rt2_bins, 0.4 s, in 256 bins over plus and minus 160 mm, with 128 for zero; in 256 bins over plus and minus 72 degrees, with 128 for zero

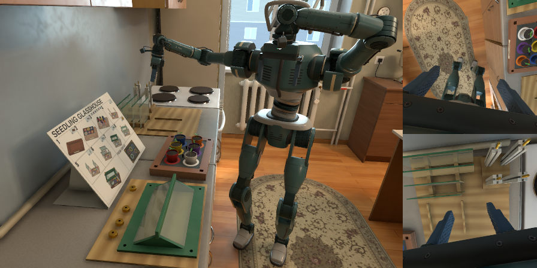R 178 -692 237, 12 -18 -98, -84 -54 0, 63. L 413 53 378, 0 0 -100, 0 -100 0, 110. Base. Camera 1346 277 596, -79 -44 -42, -50 87 2

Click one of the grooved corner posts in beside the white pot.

0 102 70 107 126 126 116 154 128 128 128 128 128 128 0 128 128 128
